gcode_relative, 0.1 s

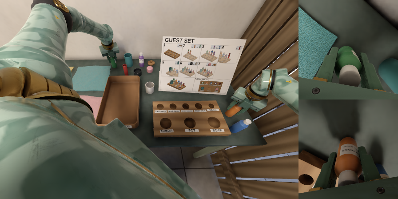R 622 -93 870, -1 0 -100, -1 -100 0, 34. L 454 699 884, 11 24 -97, 92 -38 1, 34. Base. Head 42 55. Camera 125 49 1350, 43 39 -82, 67 -74 0

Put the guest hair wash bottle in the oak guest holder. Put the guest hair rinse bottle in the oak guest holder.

T1 G91 G1 X0.0 Y0.0 Z0.0 A0.0 B0.0 C0.0 S29.6
T2 G91 G1 X-0.3 Y-1.4 Z17.7 A0.0 B0.0 C-0.7 S29.6
